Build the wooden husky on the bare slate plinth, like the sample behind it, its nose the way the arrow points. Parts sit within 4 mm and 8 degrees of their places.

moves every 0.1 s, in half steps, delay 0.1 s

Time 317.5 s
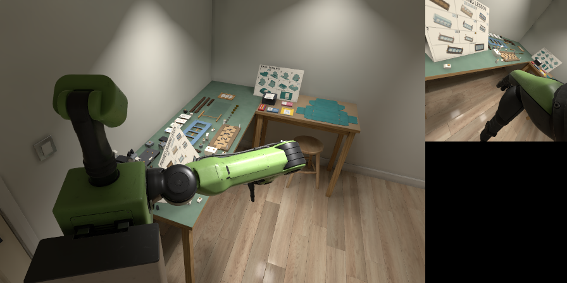C535 R546726475500600500479500598096t515488623i521606624m504606625r487607622e558621406

hold
E492499
E471496
E440492
E407488
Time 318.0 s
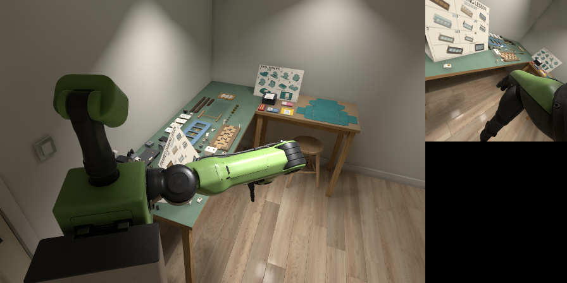C535 R546726475500600500479500598096t515488623i521606624m504606625r487607622e558621406

E378484
E357481
E346479
E345479
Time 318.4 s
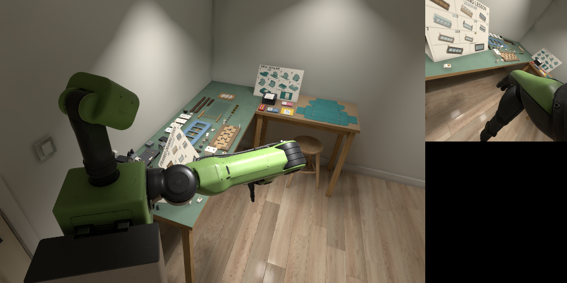C535 R546726475500600500480500598096t515488623i521606624m504606625r487607622e558621406

E355480
E375483
E404487
E440492
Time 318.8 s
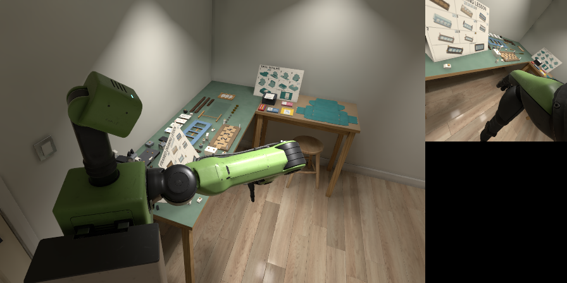C535 R546726475500600500480500598096t515488623i521606624m504606625r487607622e558621406

hold
hold
hold
hold
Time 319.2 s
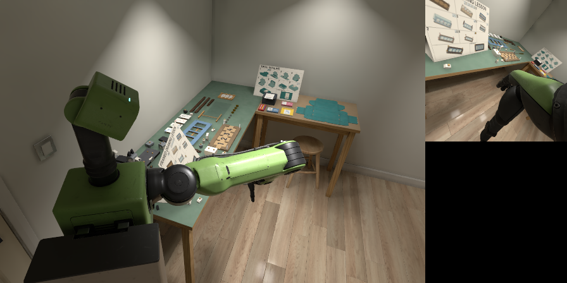C535 R546726475500600500480500598096t515488623i521606624m504606625r487607622e558621406

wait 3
E507500
E521500
E542500
E565500
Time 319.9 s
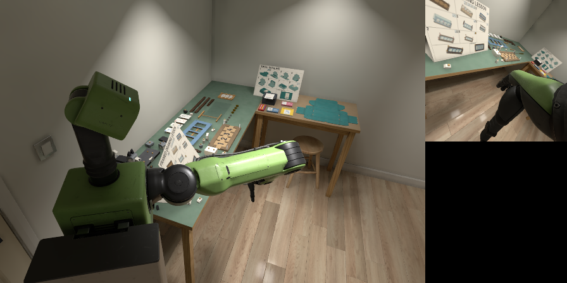C535 R546726475500600500480500598096t515488623i521606624m504606625r487607622e558621406

E588500
E609500
E629500
E646500
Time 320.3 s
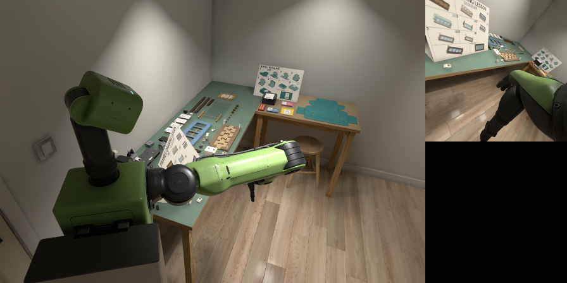C535 R546726475500600500480500598096t515488623i521606624m504606625r487607622e558621406

E661500
E673500
E682500
E687500
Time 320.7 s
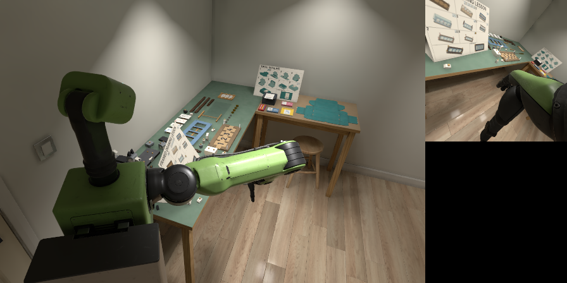C535 R546726475500600500480500598096t515488623i521606624m504606625r487607622e558621406

E689500
E687500
E681500
E672500
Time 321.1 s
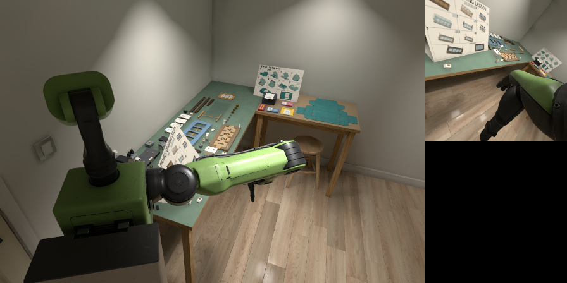C535 R546726475500600500480500598096t515488623i521606624m504606625r487607622e558621406

E661500
E646500
E628500
E608500
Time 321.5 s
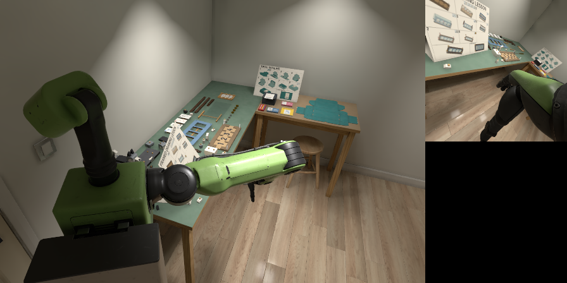C535 R546726475500600500480500598096t515488623i521606624m504606625r487607622e558621406

E586500
E563500
E538500
hold
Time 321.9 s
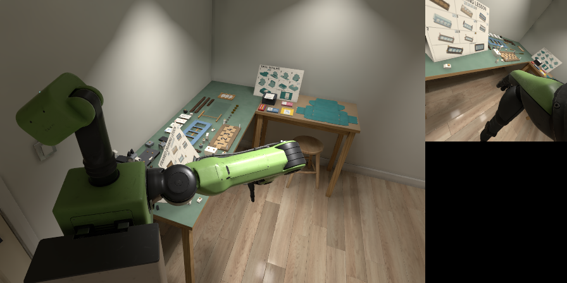C535 R546726475500600500480500598096t515488623i521606624m504606625r487607622e558621406

hold
hold
hold
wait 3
E491501
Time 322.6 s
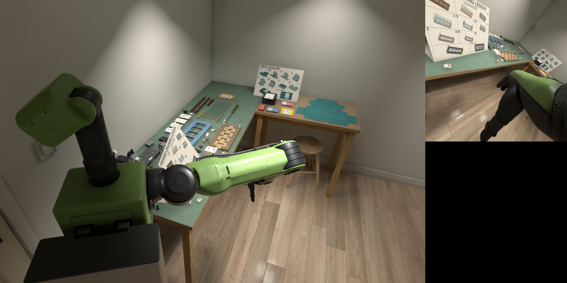C535 R546726475500600500480500598096t515488623i521606624m504606625r487607622e558621406

E472504
E445507
E416510
E388513
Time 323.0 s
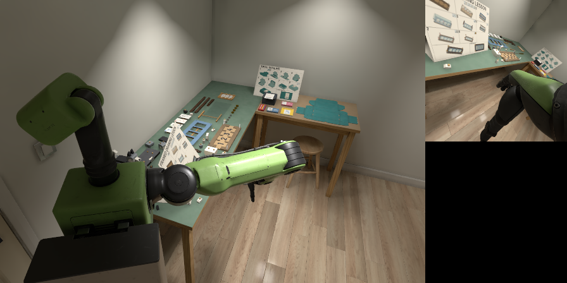C535 R546725475500600500480500598096t515488623i521606624m504606625r487607622e558621406

E365516
E346518
E333519
E327520
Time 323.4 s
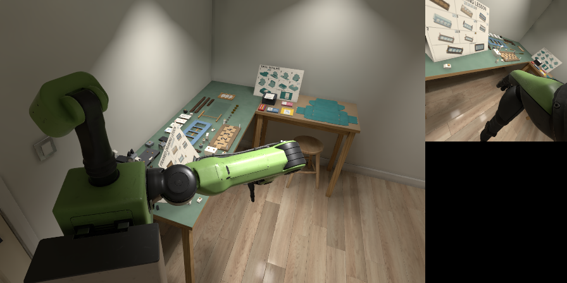C535 R546726475500600500480500598096t515488623i521606624m504606625r487607622e558621406

E328520
E335520
E349518
E368515
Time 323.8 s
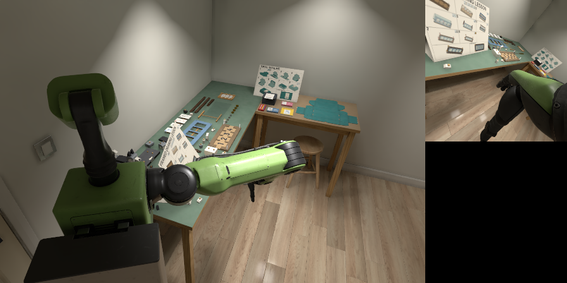C535 R546726475500600500480500598096t515488623i521606624m504606625r487607622e558621406

E393512
E422509
E453506
hold
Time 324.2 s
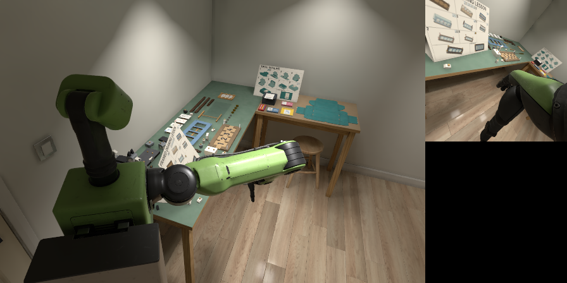C535 R546726475500600500480500598096t515488623i521606624m504606625r487607622e558621406

hold
hold
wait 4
Ri499500500m500495500r500499500
Ri497500500m500471496r500482501
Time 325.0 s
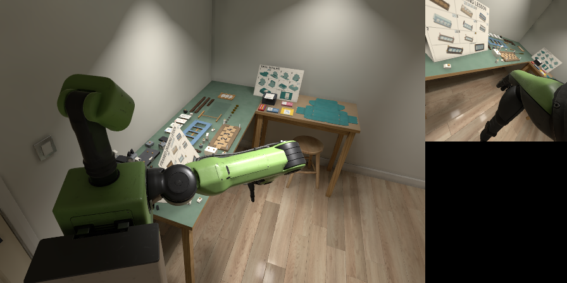C535 R546726475500600500480500598096t515488623i521606624m504606625r487607622e558621406

Ri495500500m501446477r501452490
Ri495500500m502447460r502437461
Rm502468455r502455449
hold
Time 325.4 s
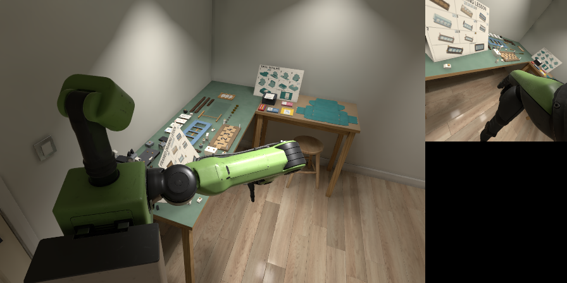C535 R546726475500600500480500598074t515488623i516605624m505549595r489547599e558621406

Rm500499489r501498479
Rm500499496
R500502498t500503501i500492502r500500495
R500514484500498492500t500511502i500483502r500500498
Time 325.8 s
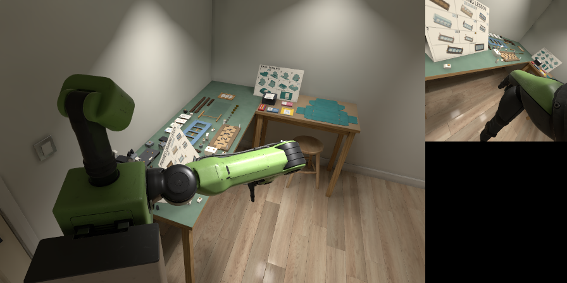C535 R546726475500600500480500598072t515488623i515605624m506544576r490540568e558621406

R500528467500496484500t500511501i500484501
R499540447498494476500t500513500i500489500
R500544432497494470500t500510500i500490500
R498542424494494468500t500511500i500488500
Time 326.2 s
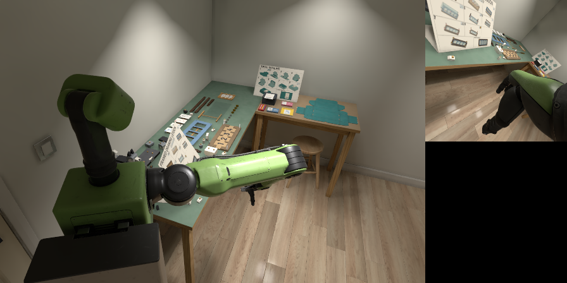C535 R547732466513599500477503597048t515502624i515587625m506543574r490540566e559625401

R498536422492492469500t500513500i500489500
R498528422490492469500t500511500i500495500
R499522422489492470500t500510500i500495500
R498516422487492470500t500501500i500495500
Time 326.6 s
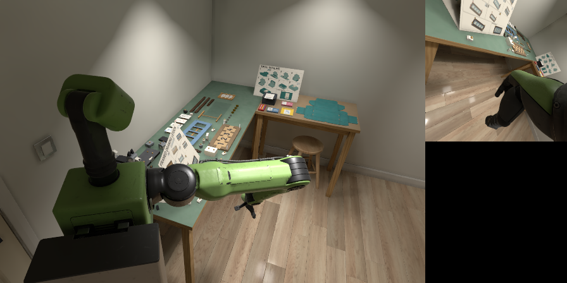C535 R547739452533594497474513596030t515514625i515576626m506543574r490540566e561628396

R497510420487492470500t501514498i502480496m500500498r500500498
R497502420485492471500t500503500i500499500m500501500r500500501
R498498422483492471500t501513498i501491498m500500499r500500499
R498496441487492479500t499497500i498509501m500500501r500500501
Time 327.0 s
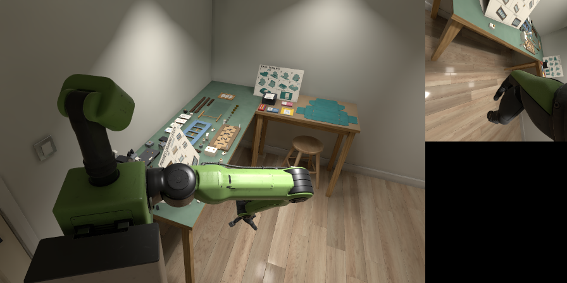C535 R548740433556582490473530591016t516524624i516566625m506544573r490540566e562633387

R498496459490494486500t499497500
R499496478494498493500t499494501i499508501m500500501
hold
hold
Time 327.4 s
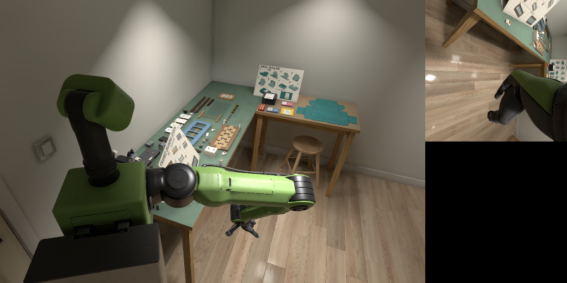C535 R548739425563576487473538589020t515522624i515571625m506543574r490540566e562635384

hold
B501500503
B505500513
B510500528
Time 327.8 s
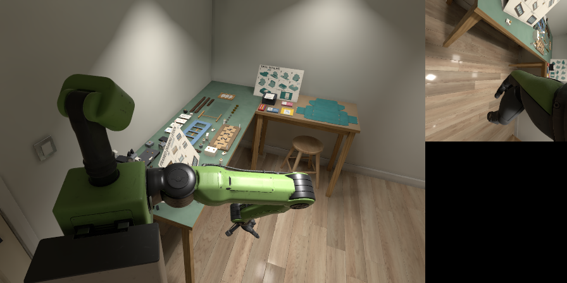C535 R548739425563576487473538588022t515521624i515572625m506544574r490540566e562634385

R497500505 B515501544
B520501556
R497500505 B524501565
B525502570
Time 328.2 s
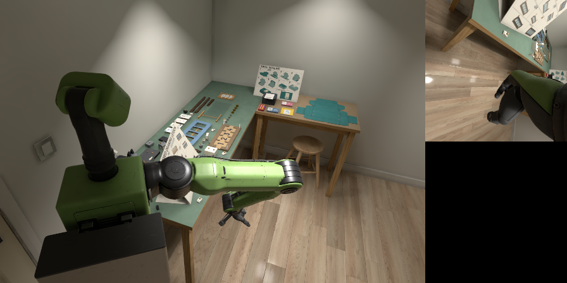C535 R534739447564576496461538584022t515521624i515572625m506544574r490540566e552634412

B526502574
R498498500 B526502572
B524502566
B521501558
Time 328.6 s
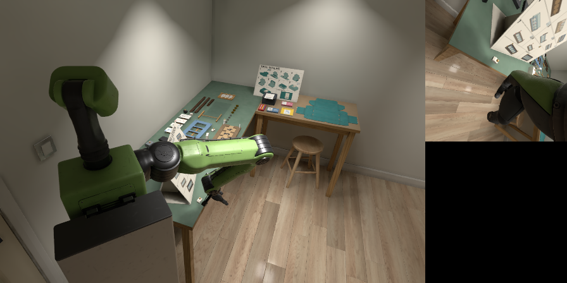C535 R511739472564576508446538575022t515521624i515572625m506544574r490540566e538634438

B516501545
R503500494 B512501532
B506500517
hold
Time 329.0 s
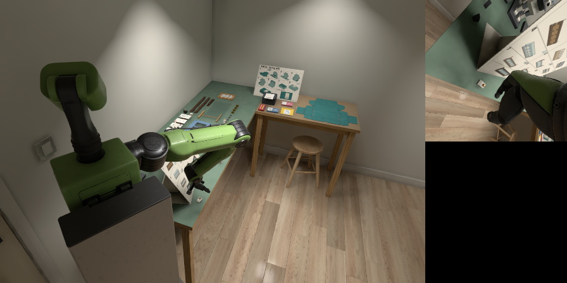C535 R490739489562576517435538566022t515521624i515572625m506544574r490540566e521634459

R502500499
hold
hold
hold
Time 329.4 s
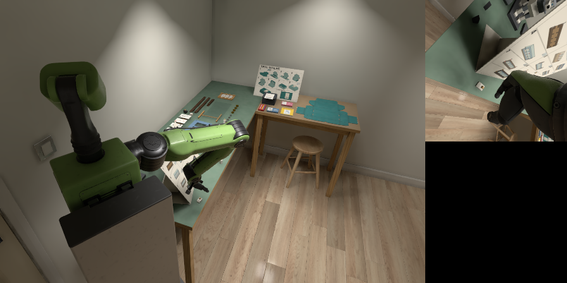C535 R490739488562576517435538566022t515521624i515572625m506544574r490540566e521634459

R494510507498498508500
R491522512496494516500
R489532518495492521500
R489538520496490526500
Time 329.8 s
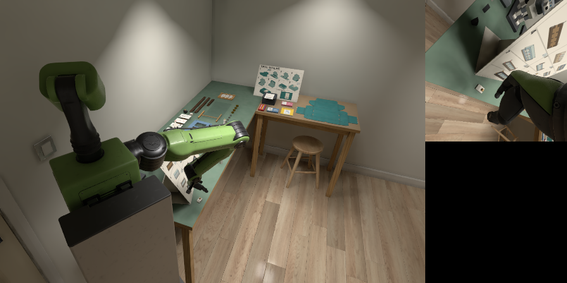C535 R488743490556581517431535563022t515521624i515572625m506544574r490540566e523637456

R489540518497488528500
R490538514497488530500
R489536512499488531500
R490532508501488529500
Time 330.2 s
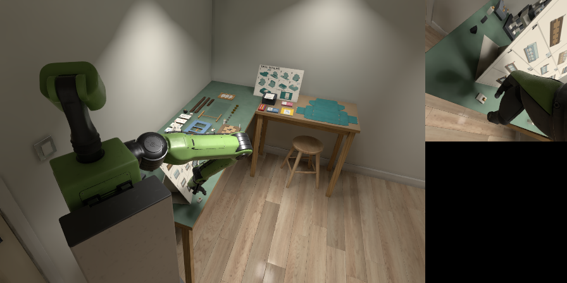C535 R486750493540590518421523557022t515521624i515572625m506544574r490540566e525643449

R493524504502492523500
R495514503502494515500
R496506501502498509500
hold
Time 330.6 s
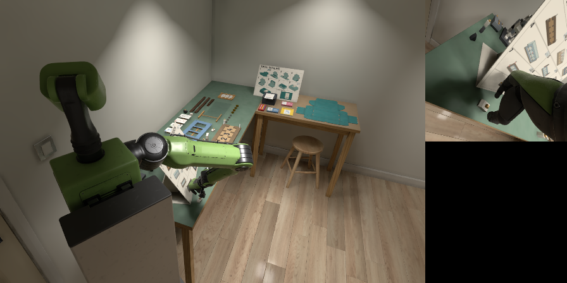C535 R484756495522595521415508552022t515521624i515572625m506544574r490540566e526650441

R498500500500500500500
hold
R500502498500500500500
R504512499502500507500
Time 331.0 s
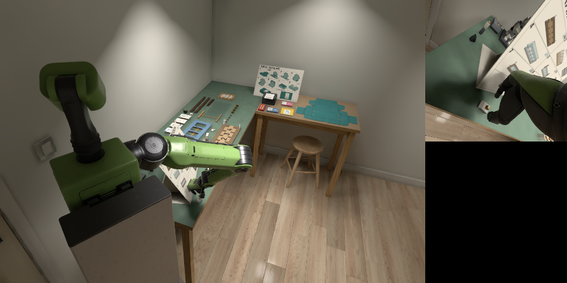C535 R483756495521595522415507552022t515521624i515572625m506544574r490540566e526651441

R506524499505502514500
R504532499508502508500
R500534498511502499500
R499526498509502496500
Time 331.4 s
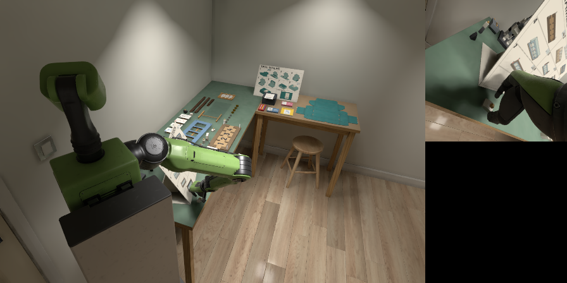C535 R484761495516595526415500553022t515521624i515572625m506544574r490540566e526657435

R498516500505500497500
R500508500502500499500
R500506500
R502506500t501501500
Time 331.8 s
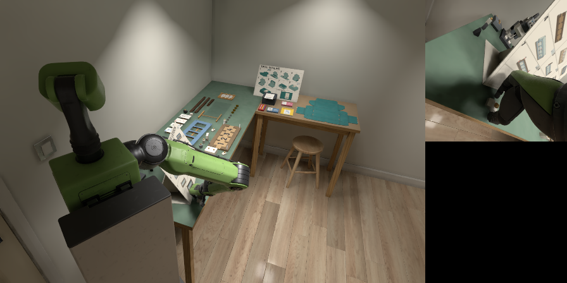C535 R484764495518594529415500553022t514520624i515572625m506544574r490540566e524663430

R502506500500500500500
Rt502502500
hold
Rt502505500i501497501
R504502501t501506500i500497501
R503498503498500501500i500496500
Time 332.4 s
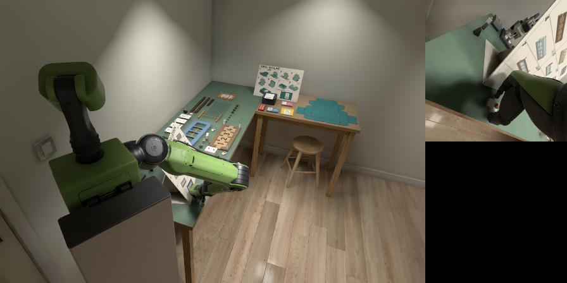C535 R484764495519594529415500553023t514520624i515571625m506544574r490540566e524663430

Rt501505500i500494500
Rt500504500i500494500
Rt500504500i500495500
Rt501505500i501493500
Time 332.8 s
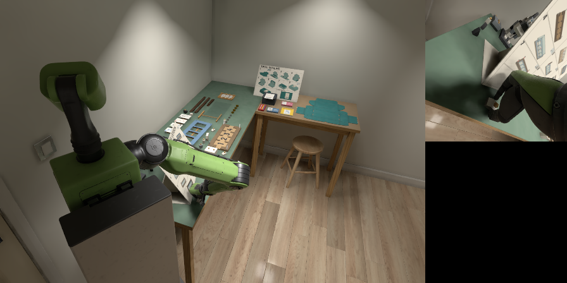C535 R484763495518594529415500553013t515527624i515566626m506543574r490540566e524663431

Rt500505500i501493500
Rt500504500i501494500
R502500499t500502499i501496498
Rt501506498i502492497m500500499r500500499
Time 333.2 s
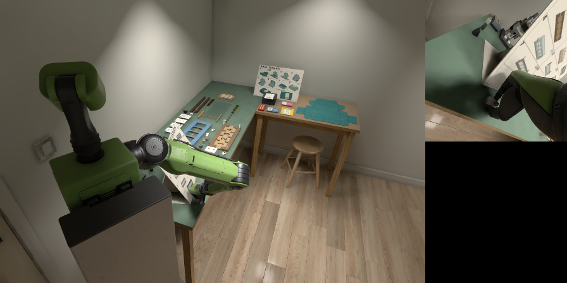C535 R484763495518594529415500553008t515530625i515562627m506544574r490540566e524662431

Rt501511497i502489496m500500497r500500497
Rt501509498i501492498
Rt501507498i501493498m500500497r500500497
Rt500505499i500495499m500500497r500500497
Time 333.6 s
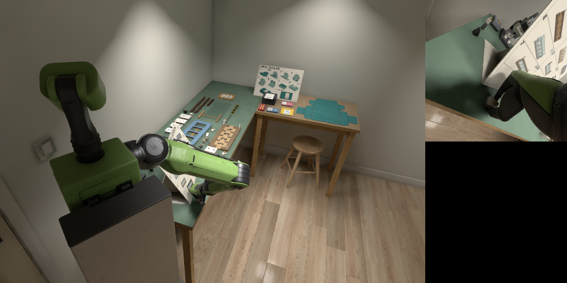C535 R484763495518594528415500553007t515530624i516561626m506544572r490540563e524662431

R500500500m500500497
Rt501505499m500500497r500501498
R500498500r500501498
R500494500
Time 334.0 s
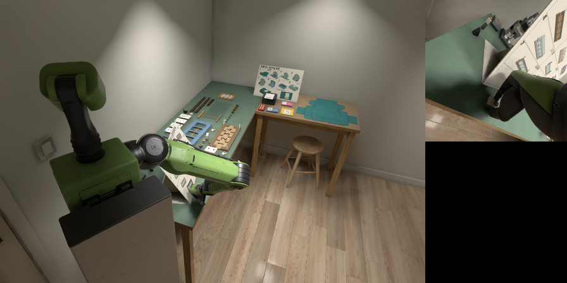C535 R484763495518594528415500553008t515530624i515561626m506544569r490541561e524662431

R500488500498498500500
R500478500494496499500
R500464502489496495500
R497456503487496493500
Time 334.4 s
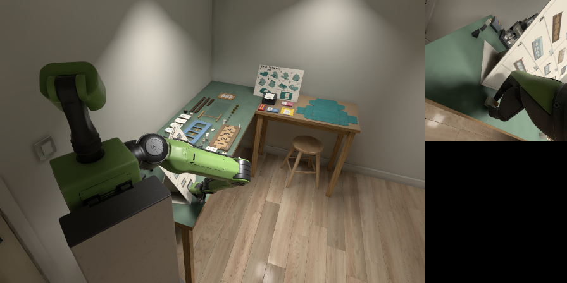C535 R484761495518595527415502552008t515530624i515561626m506544568r490541559e525659434

R498470501489498493500
R498488500
hold
hold
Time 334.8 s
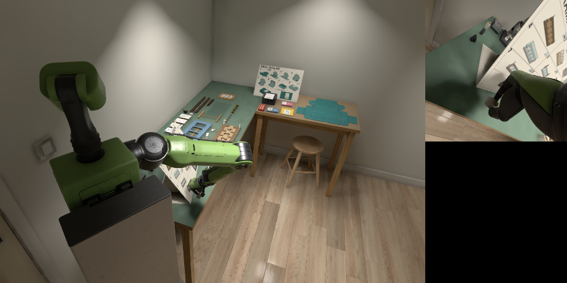C535 R484755495522595520414509550008t515530624i515561626m506544568r490541559e526648443

hold
hold
R500494500500502492500
R502488499500506484500
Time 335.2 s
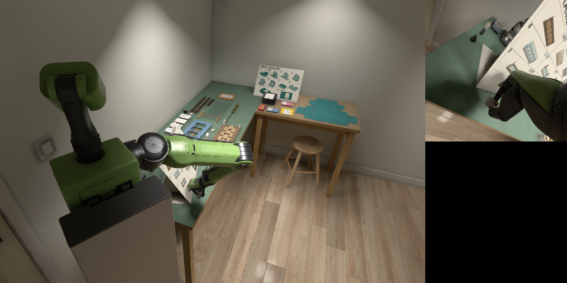C535 R484755495522595520414509550008t515530624i515561626m506544568r490541559e526648443

R505478495500510475500
R506470493501512471500
R505464489503512470500t500506498m500500499
R505462487505510470500t500508498i501493498
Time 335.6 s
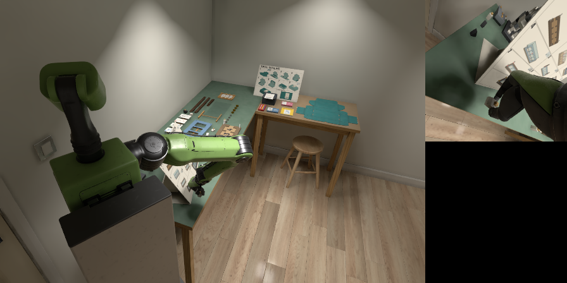C535 R486751494538591519420522556008t515530624i515561626m506544568r490541559e525643449

R506456483505510470500i501492498m500500498r500501499
R507454481507510471500t501509498i502491497m500500497r500501498
R504462484508508477500t500508498i501492497
R503472488506506485500t501509498i502491497m500501498r500501498
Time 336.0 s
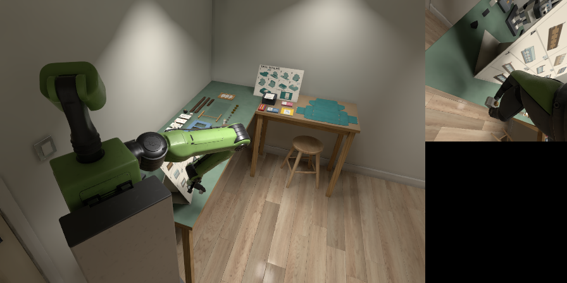C535 R487741491557580519430535563007t515530624i515561626m506544566r490542558e522636457

Rt501508498i501493498
R500496498t501505499i501495499
Rm500500501r500499501
Rm500499502r500499502
